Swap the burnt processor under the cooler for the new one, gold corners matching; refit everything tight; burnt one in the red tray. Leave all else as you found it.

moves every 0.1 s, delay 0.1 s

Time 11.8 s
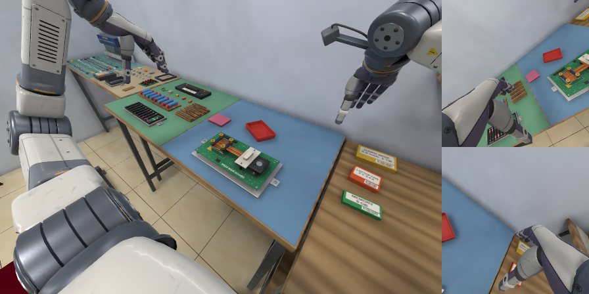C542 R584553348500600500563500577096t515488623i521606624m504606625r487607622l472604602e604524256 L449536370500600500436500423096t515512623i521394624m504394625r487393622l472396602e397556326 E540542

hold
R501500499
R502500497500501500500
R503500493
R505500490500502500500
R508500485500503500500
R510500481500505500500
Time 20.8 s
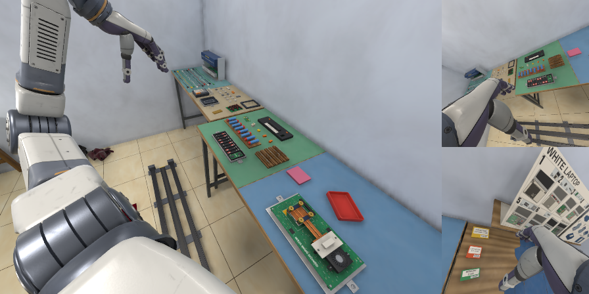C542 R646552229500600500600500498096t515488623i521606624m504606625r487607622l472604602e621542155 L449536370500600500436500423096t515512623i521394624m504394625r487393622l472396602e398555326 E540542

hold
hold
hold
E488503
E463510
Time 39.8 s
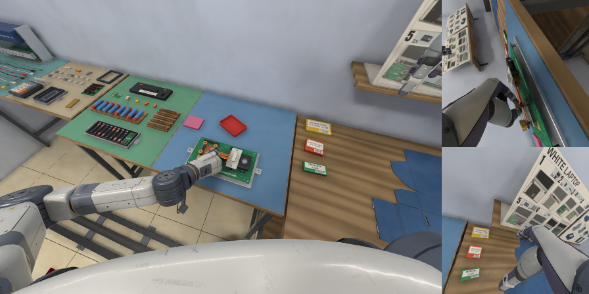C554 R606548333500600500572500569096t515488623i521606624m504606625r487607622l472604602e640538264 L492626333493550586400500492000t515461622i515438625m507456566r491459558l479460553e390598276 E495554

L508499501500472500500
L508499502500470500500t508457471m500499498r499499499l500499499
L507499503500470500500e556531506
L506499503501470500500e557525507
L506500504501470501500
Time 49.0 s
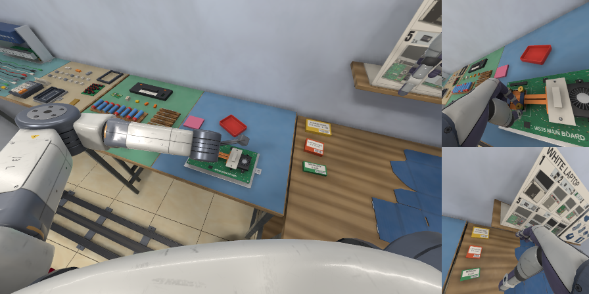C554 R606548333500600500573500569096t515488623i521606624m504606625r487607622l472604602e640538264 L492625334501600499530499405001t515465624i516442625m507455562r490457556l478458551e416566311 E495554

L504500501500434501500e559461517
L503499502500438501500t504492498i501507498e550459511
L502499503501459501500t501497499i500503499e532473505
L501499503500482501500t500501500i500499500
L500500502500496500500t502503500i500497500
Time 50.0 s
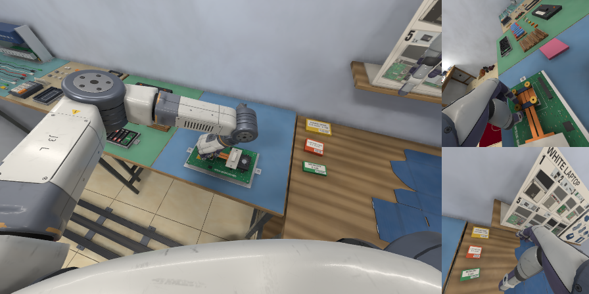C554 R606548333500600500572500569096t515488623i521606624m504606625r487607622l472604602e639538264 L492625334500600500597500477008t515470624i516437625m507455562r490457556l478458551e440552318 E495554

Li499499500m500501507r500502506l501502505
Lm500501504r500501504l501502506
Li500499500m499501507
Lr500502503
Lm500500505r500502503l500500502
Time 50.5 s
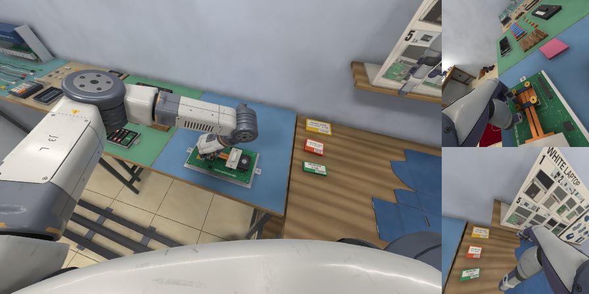C554 R606548333500600500572500569096t515488623i521606624m504606625r487607622l472604602e639538264 L492625334500600500597500477009t515471624i515436625m506457570r490459561l478460557e441552318 E495554

Lr500501503e502493501
Re500501501 Lm500500502e507482500
Lr500499501l501501501e512473500
L501499500r500499501e514470499
L501500500500507500500e509474498
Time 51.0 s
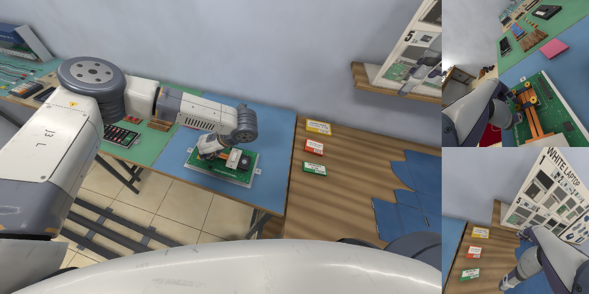C554 R606549333500600500573500569096t515488623i521606624m504606625r487607622l472604602e639539264 L492625334500600500597500477009t515471624i515435625m506457574r490460565l479461559e443547318 E495554

L500500500500529500500r500500501
L499500500500552500500e478487497
L499499500500564500500
L499500499500566500500e463479493
L500499500500566500500
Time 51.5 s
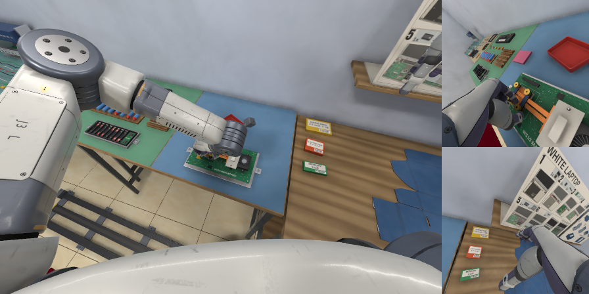C554 R606548333500600500573500569096t515488623i521606624m504606625r487607622l472604602e639539264 L492624335500600500561500421009t515471624i515435625m506457574r490460566l479461560e438536317 E495554

L501500499500566500500e455476486
L500500500500565500500
L500500500500565499500e457481481
L502499499500563499500
L506499497500559499500e492475488
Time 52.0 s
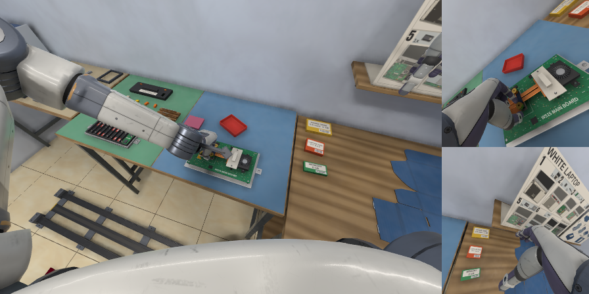C554 R606548333500600500572500569096t515488623i521606624m504606625r487607622l472604602e640539264 L491625335499600500457500410010t515471624i515434625m506457574r490460566l479461560e418526309 E495554

L509499495499542499500e505479494
L511499492498524499500
L504499499500510500500
L499500502500507500500
L497501503500507499500
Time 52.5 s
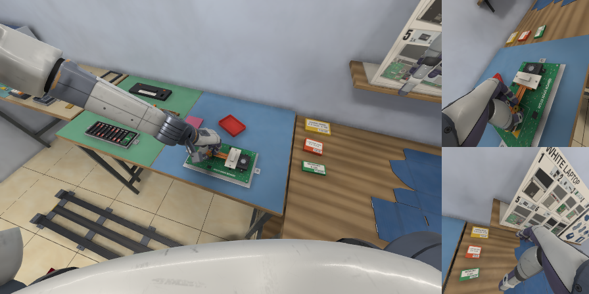C554 R605548333500600500573500569096t515488623i521606624m504606625r487607622l472604602e639539264 L492625334500600500417500444009t515471624i515435625m506457574r490460566l479461560e415518306 E495554

L499500502500507500500
L501500500500507500500
L501500500500507500500
L500500500500507500500
L499500500500507500500
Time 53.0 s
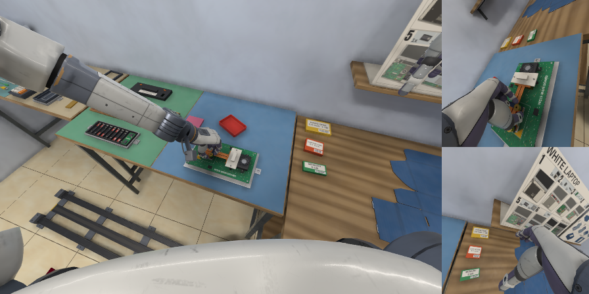C554 R605548333500600500572500569096t515488623i521606624m504606625r487607622l472604602e639539264 L492625334500600500411500454009t515471624i515435625m506457574r490460566l479461560e418516306 E495554

L500500500500507500500
L501500500500508500500
L502499500500508499500
L501499500500507499500e501499500
L499500500500507500500e499503501
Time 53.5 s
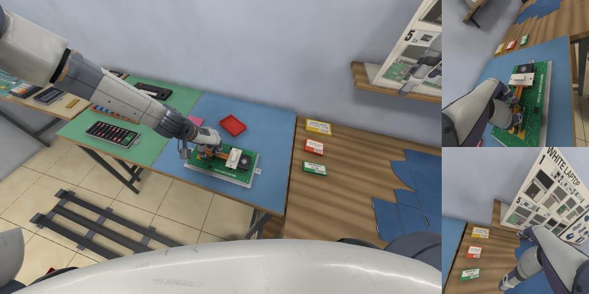C554 R606548333500600500573500569096t515488623i521606624m504606625r487607622l472604602e639539264 L493625334501600500406501466009t515471624i515435625m506457574r490460566l479461560e422514306 E495554

L498501500500507501500
L499501500500508501500
L501500500500521500500e495511503
L501500500500543500500
L499501500500559500500e494537513
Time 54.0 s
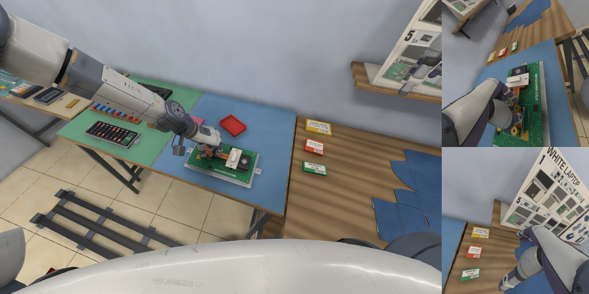C554 R606548333500600500572500569096t515488623i521606624m504606625r487607622l472604602e639539264 L493625334500600500402500482009t515471624i515435625m506457574r490460566l479461560e421515307 E495554

L499500500500565500500e497549516
L498501501500566501500e509553518
L499501501500565501500e521552517
L500500500499566501500e532547515
L500500499499565501500
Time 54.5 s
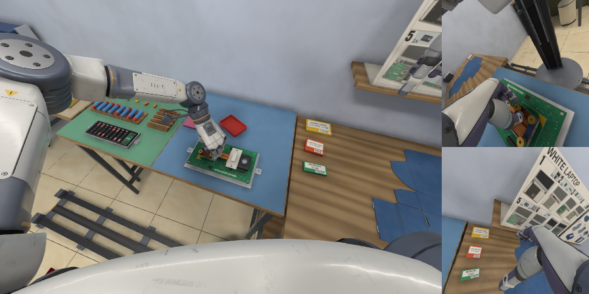C554 R606548333500600500573500569096t515488623i521606624m504606625r487607622l472604602e640539264 L493625334500600501445500584009t515471624i515435625m506457574r490460566l479461560e423537314 E495554

L501500499500565501500
L502500499500566500500
L502500498499566500500e538507503
L501500498499566501500e521521502
Re500500500 L501500499500551501500t500496500i500504500e508524501
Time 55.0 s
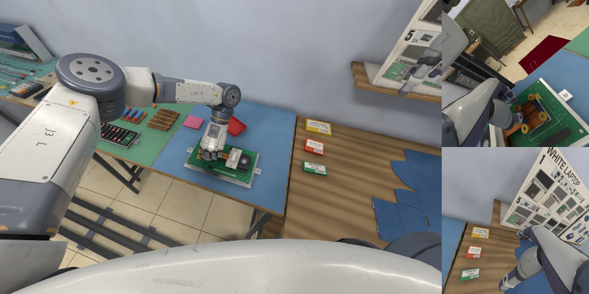C554 R606548333500600500573500569096t515488623i521606624m504606625r487607622l472604602e639539264 L492625334500600500550500587009t515471624i515435625m506457574r490460566l479461560e442545318 E495554

L501500500500527500500
Li500504500
Lt500501500i500505500
L501500499
Lt500499500i500501500
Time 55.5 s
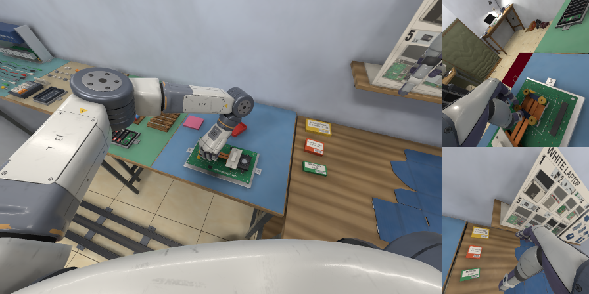C554 R606548333500600500572500569096t515488623i521606624m504606625r487607622l472604602e639539264 L492625334500600500577500564005t515469624i516441626m506457574r490460566l479461560e445551318 E495554

Lt501494499i501504498m500500499r500500499l500500499
Lt501490498i502509497m500500497r500500497l500500497
Lt501489497i502511496l501500497
Lm500500497r500500497
Lt500489497i501511496m500500497r500500497l501499497e502493501
Lm500500497e510479500
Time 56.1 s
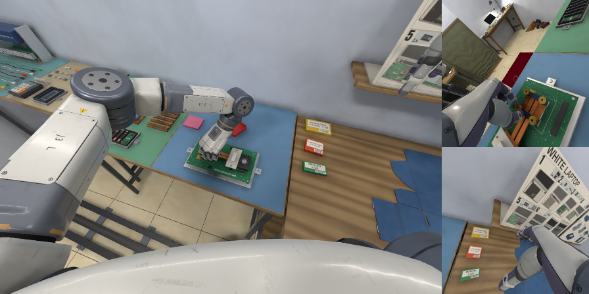C554 R606548333500600500572500569096t515488623i521606624m504606625r487607622l472604602e639539264 L493625334500600500577500564003t515467624i516442625m506456571r490460562l479461557e445551318 E495554

Lm500500497r500500497l500500498e514467498
Lt501489497m500500497r500499497l500500498e519466497
Le520468495
L500500500500500500500m500500497r500499498l500499498e523468493
Le526469491
